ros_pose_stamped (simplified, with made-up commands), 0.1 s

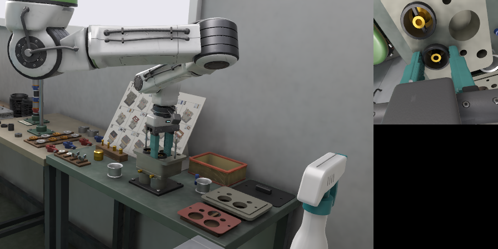R 727 6 923, 0 0 -100, 98 -20 0, 39. Base. Camera -104 -782 1306, 75 62 -24, 65 -75 8
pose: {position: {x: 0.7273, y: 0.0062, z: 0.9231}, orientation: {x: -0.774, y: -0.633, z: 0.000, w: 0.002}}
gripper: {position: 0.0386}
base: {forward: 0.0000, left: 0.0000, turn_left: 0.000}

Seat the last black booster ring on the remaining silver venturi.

pose: {position: {x: 0.7273, y: 0.0061, z: 0.9228}, orientation: {x: -0.774, y: -0.633, z: 0.000, w: 0.002}}
gripper: {position: 0.0536}
